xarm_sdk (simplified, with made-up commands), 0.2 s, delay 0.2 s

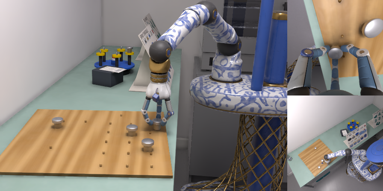R 346 534 46, 0 1 -100, 86 -51 -1, 34, tips 0 -24 146, 22 13 146, -23 13 146. Base. Camera 257 1701 530, 11 -94 -32, -99 -13 2
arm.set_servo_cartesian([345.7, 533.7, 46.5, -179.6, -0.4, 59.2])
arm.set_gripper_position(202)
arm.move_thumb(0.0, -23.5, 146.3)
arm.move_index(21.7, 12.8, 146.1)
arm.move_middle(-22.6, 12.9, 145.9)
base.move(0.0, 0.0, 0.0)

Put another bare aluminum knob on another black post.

arm.set_servo_cartesian([368.2, 495.3, 84.7, -179.6, -0.5, 59.2])
arm.set_gripper_position(116)
arm.move_thumb(0.0, -14.6, 142.3)
arm.move_index(10.1, 5.2, 140.8)
arm.move_middle(-11.7, 6.6, 141.6)
base.move(0.0, 0.1, 0.0)
